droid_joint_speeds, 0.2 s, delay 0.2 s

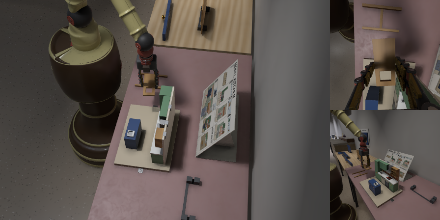R joints 43 5 28 107 2 40 48, 384 -321 168, 1 2 -100, 100 -5 1, 57. Torso joints 219. Base. Camera 476 -1524 1511, -1 61 -79, 100 -2 -2

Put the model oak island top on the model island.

[0.44, 0.22, -0.08, -0.31, -0.03, 0.14, -0.27, 0.64, 0.000, 0.000, 0.000, 0.00]
